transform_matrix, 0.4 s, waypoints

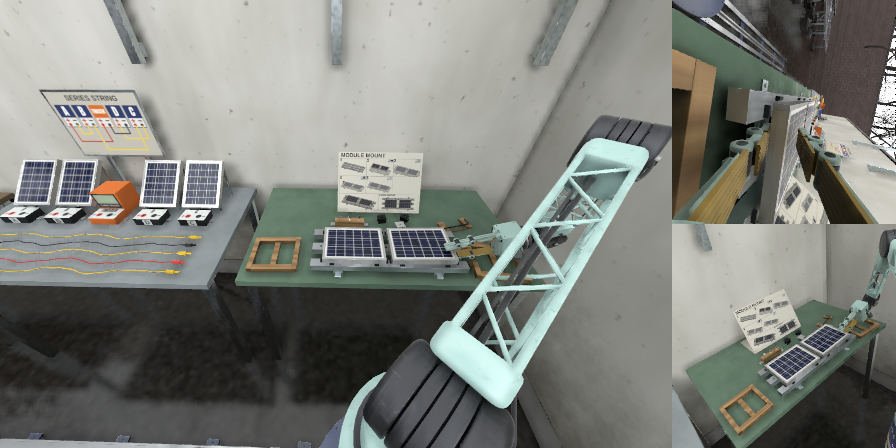R 278 -635 889, 62 72 -30, 20 23 95, 43. Base. Camera 46 156 1605, 59 -49 -64, -64 -77 0
matrix: -0.756 0.199 0.624 0.278 0.654 0.228 0.721 -0.635 0.001 0.953 -0.302 0.889; gripper: 0.043
base: 0.000 0.000 0.000

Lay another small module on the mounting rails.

matrix: -0.753 0.204 0.626 0.277 0.658 0.231 0.716 -0.636 0.001 0.951 -0.308 0.878
